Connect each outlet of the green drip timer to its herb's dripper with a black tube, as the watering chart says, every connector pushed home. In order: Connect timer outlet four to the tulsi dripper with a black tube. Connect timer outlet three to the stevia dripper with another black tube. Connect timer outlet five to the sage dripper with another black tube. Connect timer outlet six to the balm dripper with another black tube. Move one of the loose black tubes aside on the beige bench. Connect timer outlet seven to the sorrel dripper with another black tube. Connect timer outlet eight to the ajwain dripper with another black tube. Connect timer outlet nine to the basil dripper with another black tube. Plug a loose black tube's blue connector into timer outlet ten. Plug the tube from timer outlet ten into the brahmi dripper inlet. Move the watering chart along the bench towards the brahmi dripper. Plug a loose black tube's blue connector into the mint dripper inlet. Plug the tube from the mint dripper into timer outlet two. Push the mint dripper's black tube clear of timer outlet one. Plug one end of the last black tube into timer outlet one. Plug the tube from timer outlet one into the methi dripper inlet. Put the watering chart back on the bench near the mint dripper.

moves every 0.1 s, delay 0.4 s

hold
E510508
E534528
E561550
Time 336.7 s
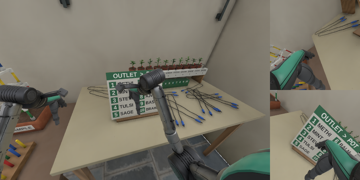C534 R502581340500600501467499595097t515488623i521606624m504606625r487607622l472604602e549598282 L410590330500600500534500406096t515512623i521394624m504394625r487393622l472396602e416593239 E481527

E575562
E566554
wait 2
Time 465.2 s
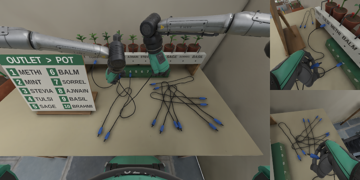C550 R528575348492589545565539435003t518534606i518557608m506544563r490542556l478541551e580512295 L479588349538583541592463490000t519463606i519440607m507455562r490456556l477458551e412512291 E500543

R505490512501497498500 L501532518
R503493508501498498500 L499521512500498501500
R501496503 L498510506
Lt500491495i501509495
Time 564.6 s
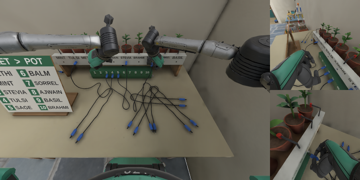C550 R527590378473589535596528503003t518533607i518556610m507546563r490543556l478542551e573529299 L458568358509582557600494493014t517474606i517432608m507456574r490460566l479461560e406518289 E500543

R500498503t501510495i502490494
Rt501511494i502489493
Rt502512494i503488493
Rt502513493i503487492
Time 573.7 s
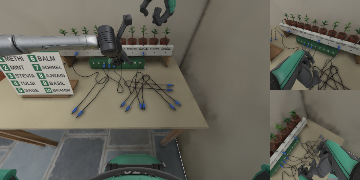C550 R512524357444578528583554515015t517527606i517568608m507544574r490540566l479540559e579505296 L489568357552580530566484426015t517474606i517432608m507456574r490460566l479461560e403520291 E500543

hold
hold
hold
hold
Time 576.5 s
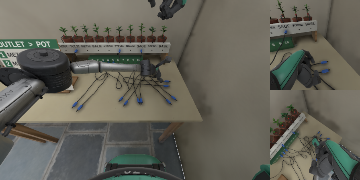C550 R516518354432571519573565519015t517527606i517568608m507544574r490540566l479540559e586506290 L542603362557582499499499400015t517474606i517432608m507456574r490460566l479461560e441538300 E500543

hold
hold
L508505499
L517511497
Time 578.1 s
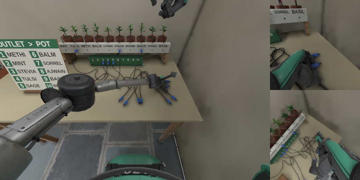C550 R517517354432571519573565519015t517527606i517568608m507544574r490540566l479540559e586506290 L554620360557582497495500400015t517474606i517432608m507456574r490460566l479461560e455555296 E500543

Ll500499500
hold
Lt500500501r500501500
Lt500498500i500503500
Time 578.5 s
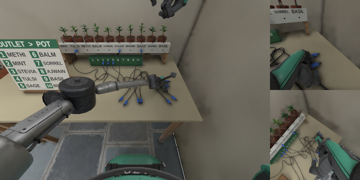C550 R517517354432571519573565519015t517527606i517568608m507544574r490540566l479540559e587506290 L554620360557582497495500400014t517474606i517432608m507456574r490460566l479461560e455557295 E500543

Lt500495500i500505500
Le499506497
R500500500 Li500505500r500500501
Lt500498500i501505500
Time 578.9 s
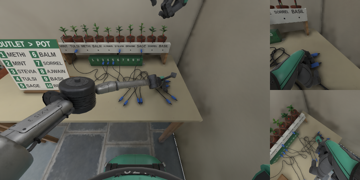C550 R517517354432571519573565519015t517527606i517568608m507544574r490540566l479540559e587506290 L554620360557582497495500400014t517474606i517432608m507456574r490460566l479460559e455557295 E500543

Li501505500l500501500
Lt500498500i501505500
Lt500497500i500505500
Lt500499500i500501500
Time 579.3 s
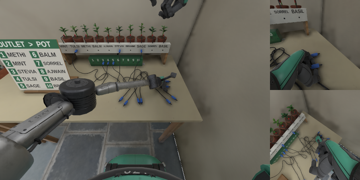C550 R517517354432571519573565519015t517527606i517568608m507544574r490540566l479540559e587506290 L554621360557582497494500400007t517469606i518438608m507456574r490460566l479460559e455558295 E500543

Lt501492496i501509495m500500499r500499499l500500499
Lt502483490i503516489m500500497r500500497l500500498
Lt503477486i505521485l501500497
L500502499m500500497r500500497
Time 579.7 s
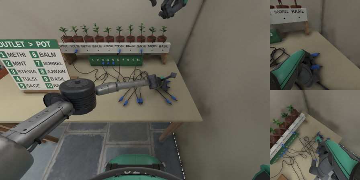C550 R517518354432571519573565519015t517527606i517568608m507544574r490540566l479540559e587506290 L554621360557582497494500400004t517468607i518442609m507456574r490460566l479461559e455558295 E500543

Li504521486m500500497r500500497l501499497
Lm500500497r500500497e499506498
Lt503478485i505521485m500500497r500500497l500500498
Lt503477485i505522485m500500497r500500497l500500498
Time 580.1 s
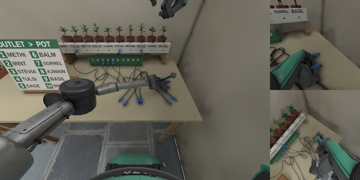C550 R517518354432571519573565519015t517527606i517568608m507544574r490540566l479540559e587506290 L554621360557582497494500400001t518466606i519443607m507456571r490460563l479461557e455558294 E500543

hold
L500501499m500500497r500499498l500499498
hold
hold
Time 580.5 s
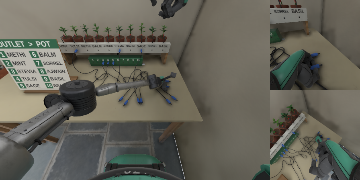C550 R517517354432571519573565519015t517527606i517568608m507544574r490540566l479540559e587506290 L554621360557582497495500400001t518466606i518443608m507456568r490460560l479461554e455559294 E500543

L500499499i505522484m500499498r500499499l500499499
L500496499
L500490500
R499500498 L499483501r499499499l500499499
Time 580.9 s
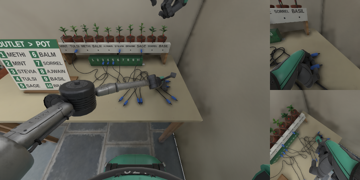C550 R517517354432571519573565519015t517527606i517568608m507544574r490540566l479540559e587506290 L554621360557582497495500400001t518466607i518443608m507456564r490459558l479460552e455559294 E500543

R496500495 L494478504
R492500491 L488475507499500499500
R490501488 L483473510499499498500
R488502487501501499500 L481469511499499498500
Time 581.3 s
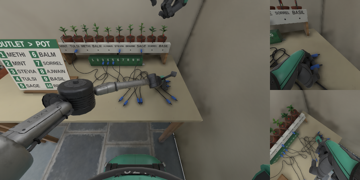C550 R517517354432571519573565519015t517527606i517568608m507544574r490540566l479540559e587506290 L554618360557582497495500400001t518466607i518443608m507455563r490458557l478459551e454559294 E500543

R489502487 L481468510498499498500
R490502486501501499500 L482467510498499497500
R491502486501501499500 L482468510499499497500
R491502487502501499500 L481467510499499497500
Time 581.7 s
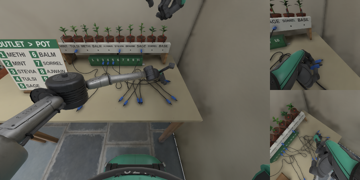C550 R514518350432571519574565519015t517527606i517568608m507544574r490540566l479540559e587506290 L549607363559581497496499400001t518466607i518443608m507455563r490458556l478458551e448554297 E500543

R491503487502501499500 L481467509499499497500
R492504487501502499500 L481467509498498496500
R493504487501502499500 L482467508498498496500
R493503487502501499500 L482466508499498496500
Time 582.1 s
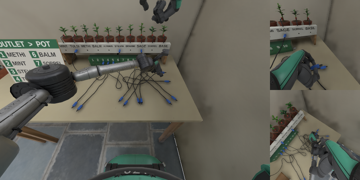C550 R510519345434572522575563519015t517527606i517568608m507544574r490540566l479540559e586506290 L541593367562578497498498400001t518466607i518443608m507455563r490458556l478458551e439548298 E500543

R493503488502501499500e500495498 L482466507499499497500
R494504488502501499500e502493496 L482466506499498497500
R494504488502501499500e501492496 L482466505499498496500
R495504488501501499500e501493496 L482466505500498496500
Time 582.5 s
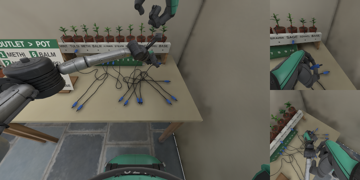C550 R506520339435572526576562519015t517527606i517568608m507544574r490540566l479540559e587505290 L533579371566575497500496400001t518466607i518443608m507455563r490458556l478458551e432542299 E500543

R495504489501501499500 L482466505500498497500
R496505490502501499500 L483466504499498497500
R496504490502501499500 L483465504499498497500
R496504490501501499500 L483465503500499497500
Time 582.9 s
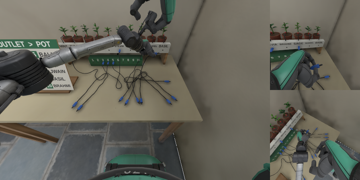C550 R504522335437572530578560520015t517527606i517568608m507544574r490540566l479540559e587503288 L526565373570571498503495400001t518466607i518443608m507455563r490458556l478458551e425537298 E500543

R497505490501501499500 L482465502500499497500
R497505491501501500500 L483465502500499498500
R498505492501501500500 L485465501500498498500
R498505493 L487464500
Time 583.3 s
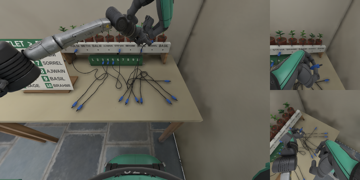C550 R502523330438572532579558520015t517527606i517568608m507544574r490540566l479540559e587501288 L518550375573568500506494400001t518466607i518443608m507455563r490458556l478458551e420533296 E500543

R499505494501501499500 L489463501501499498500
R498504494 L491462501501499498500
R498504495 L494462501501499498500
R499504495501500499500 L497460501501499497500
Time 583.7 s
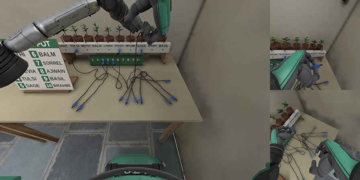C550 R501526327439571535579558520015t517527606i517568608m507544574r490540566l479540559e587501288 L512536376576565502508494400001t518466607i518443608m507455563r490458556l478458551e416528295 E500543

R500505496501501499500 L499461502501498497500
R500504497 L501459502501498497500
R500504498501501500500 L504458502501499497500
R500504499 L507458502502498497500
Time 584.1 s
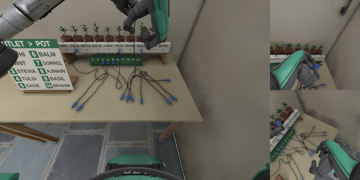C550 R500527325440572536580557520015t517527606i517568608m507544574r490540566l479540559e587501288 L508520376578563504509495401001t518466607i518443608m507455563r490458556l478458551e416522294 E500543

R501504500501501499500 L508458502502498496500
R501504500502501499500 L508458502503497495500
R500504499502501499500 L507458502503497495500
R500504499501501499500 L507458501503497495500
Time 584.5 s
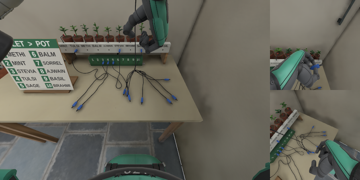C550 R500529324441571538581556520015t517527606i517568608m507544574r490540566l479540559e587502288 L509502377580559506511496401001t518466607i518443608m507455563r490458556l478458551e420515295 E500543

R501504500501501499500 L507457500503497494500
R501504501501501499500 L508457500503497494500
R501504500501501499500 L508458499502498495500e521476493
R501504499501501499500 L507458499502498495500e522475491
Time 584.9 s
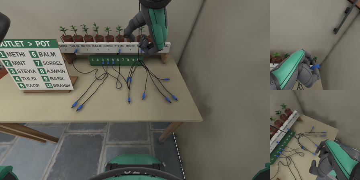C550 R500531324443571540581554520015t517527606i517568608m507544574r490540566l479540559e587502288 L513485378584554511514499401001t518466607i518443608m507455563r490458556l478458551e427507295 E500543

R501503499502501499500 L506458498503497496500
R500503499 L506461498503497497500
R500502499 L505470498502498498500
R501502500 L504480499501499498500
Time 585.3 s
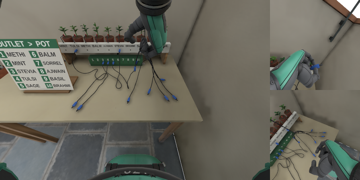C550 R501533324444572542583553520015t517527606i517568608m507544574r490540566l479540559e586502288 L516467379587547515517500401001t518466607i518443608m507455563r490458556l478458551e436499293 E500543

L502490499
hold
L499499500
hold
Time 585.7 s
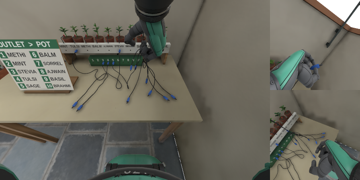C550 R501535324445571544583552520015t517527606i517568608m507544574r490540566l479540559e586502289 L518453378588542519520503402001t518466607i518443608m507455563r490458556l478458551e447490289 E500543

hold
hold
hold
hold
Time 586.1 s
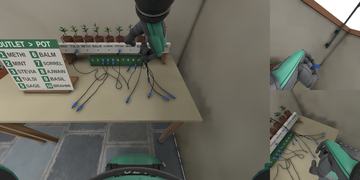C550 R501535324445571543583552520015t517527606i517568608m507544574r490540566l479540559e587503288 L518451378589542520520503402001t518466607i518443608m507455563r490458556l478458551e449489288 E500543

hold
hold
hold
hold
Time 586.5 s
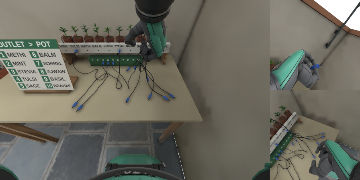C550 R501535324445571544583552520015t517527606i517568608m507544574r490540566l479540559e587503288 L519451378589542520520503402001t518466607i518443608m507455563r490458556l478458551e449489288 E500543

hold
hold
hold
hold
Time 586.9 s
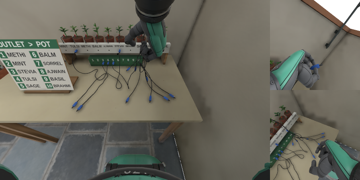C550 R501535324445571544583552520015t517527606i517568608m507544574r490540566l479540559e587503288 L519451378589542520520503402001t518466607i518443608m507455563r490458556l478458551e449489288 E500543

hold
hold
hold
hold
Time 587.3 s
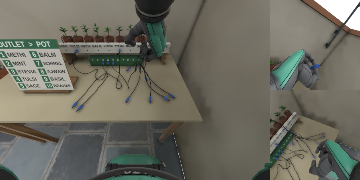C550 R501535324445571544583552520015t517527606i517568608m507544574r490540566l479540559e587503288 L519451378589542520520503402001t518466607i518443608m507455563r490458556l478458551e449489288 E500543

hold
hold
hold
hold
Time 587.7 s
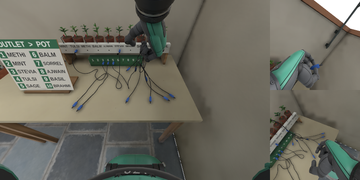C550 R501535324445571544583552520015t517527606i517568608m507544574r490540566l479540559e587503288 L519451378589542520520503402001t518466607i518443608m507455563r490458556l478458551e449489288 E500543

R499499498 L499496498
R499498496 L498491497501500500500
R499497494 L497484494503499500500
R499497493499500500500 L496479492505498501500
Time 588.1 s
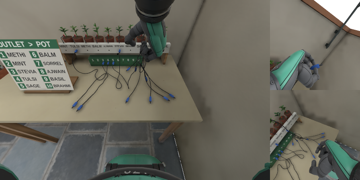C550 R501535324445571544583552520015t517527606i517568608m507544574r490540566l479540559e587503288 L519451378589542520520503402001t518466607i518443608m507455563r490458556l478458551e449489288 E500543

R498497492 L495476492506497501500
R498496492499499500500 L495475492507496500500
R499496492498499500500 L496475493508496500500
R499496493498499500500 L495475494508496500500
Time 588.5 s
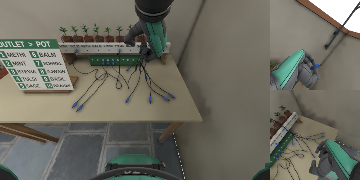C550 R501534323445571543583552520015t517527606i517568608m507544574r490540566l479540559e586502288 L518447377589541522521506402001t518466607i518443608m507455563r490458556l478458551e450487286 E500543

R499497494498499500500 L495475494509496500500
R499497494498499500500 L496475494510496500500
R499496494498498500500e500495497 L495475494510495501500
R499496494498498500500e501492495 L494475493510495501500
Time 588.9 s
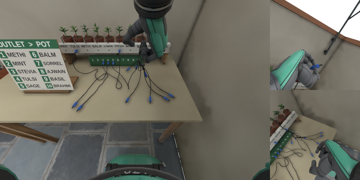C550 R500533320445572541583553519015t517527606i517568608m507544574r490540566l479540559e586501288 L515436374587539530526516405001t518466607i518443608m507455563r490458556l478458551e450483283 E500543

R499497495497499500500e503492495 L495475493510496501500
R499497495497499501500e501492495 L495475493510496501500
R499497495498498501500 L495476493509496501500
R500496495498498500500 L495476492509496501500
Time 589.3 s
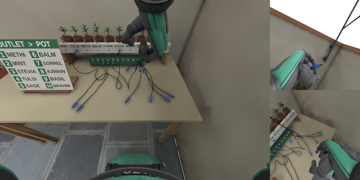C550 R500531317444573538582553520015t517527606i517568608m507544574r490540566l479540559e586500287 L513426372584535541532529410001t519466607i518443608m507455563r490458556l478458551e451480281 E500543

R500496495498498500500 L495476491509496501500
R500497495498499501500 L494476490509496501500
R500497495498499501500 L494477489508497501500
R500497495498498500500 L494477488507497501500
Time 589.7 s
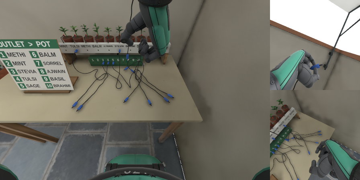C550 R499530315442574534582554520015t517527606i517568608m507544574r490540566l479540559e587497286 L511416369581530550536542417001t519466607i518443608m507455563r490458556l478458551e451477278 E500543

R500497495498498500500 L495478487506498500500
R500497495 L496480487505498500500
R500498496499500501500 L496485490504499500500
R500499497 L497490493
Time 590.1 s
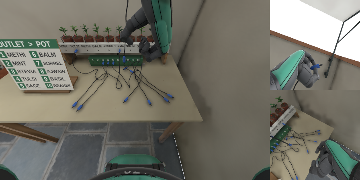C550 R499529313441575531581556519015t517527606i517568608m507544574r490540566l479540559e587497285 L508406365578525557539552424001t519466607i518443608m507455563r490458556l478458551e453474274 E500543

R500500499499500500500 L498496497
hold
hold
hold
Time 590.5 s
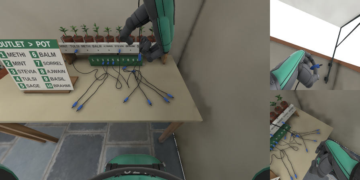C550 R499528311440575529580557519015t517527606i517568608m507544574r490540566l479540559e587497285 L506398361576521561541557429001t519466607i518443608m507455563r490458556l478458551e455472271 E500543

L500499499
hold
hold
hold
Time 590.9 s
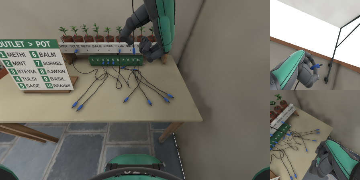C550 R499528311440575528580556519015t517527606i517568608m507544574r490540566l479540559e587497285 L506398360577521561541557429001t519466607i518443608m507455563r490458556l478458551e455472270 E500543

hold
hold
hold
hold
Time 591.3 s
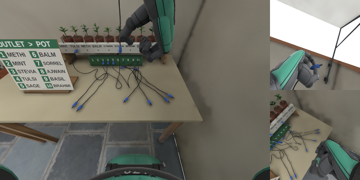C550 R499528311440575528580556519015t517527606i517568608m507544574r490540566l479540559e587497285 L506398360577521561541557429001t519466607i518443608m507455563r490458556l478458551e456472270 E500543

hold
hold
hold
hold
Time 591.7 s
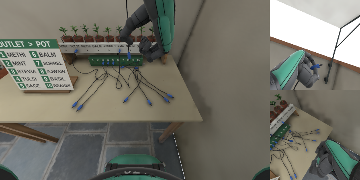C550 R499528311440575528580556519015t517527606i517568608m507544574r490540566l479540559e587497285 L506398360577521561541557429001t519466607i518443608m507455563r490458556l478458551e456472270 E500543

hold
hold
hold
hold
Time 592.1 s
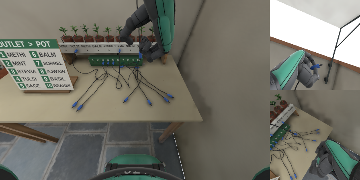C550 R499528311440575528580556519015t517527606i517568608m507544574r490540566l479540559e587497285 L506398360577521561541557429001t519466607i518443608m507455563r490458556l478458551e456472270 E500543

hold
hold
hold
hold
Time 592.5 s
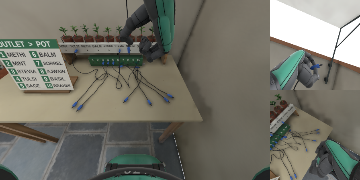C550 R499528311440575528580556519015t517527606i517568608m507544574r490540566l479540559e587497285 L506398360577521561541557429001t519466607i518443608m507455563r490458556l478458551e456472270 E500543

hold
hold
hold
hold
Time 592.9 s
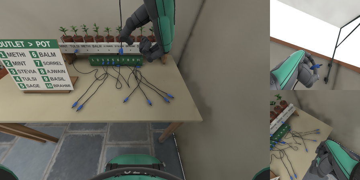C550 R499528311440575528580556519015t517527606i517568608m507544574r490540566l479540559e587497285 L506398360577521561541557429001t519466607i518443608m507455563r490458556l478458551e456472270 E500543

hold
hold
hold
hold
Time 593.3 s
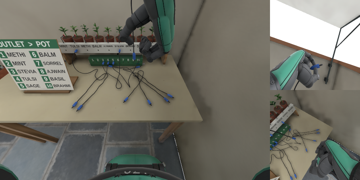C550 R499528311440575528580556519015t517527606i517568608m507544574r490540566l479540559e587497285 L506398360577521561541557429001t519466607i518443608m507455563r490458556l478458551e456472270 E500543

hold
hold
hold
hold
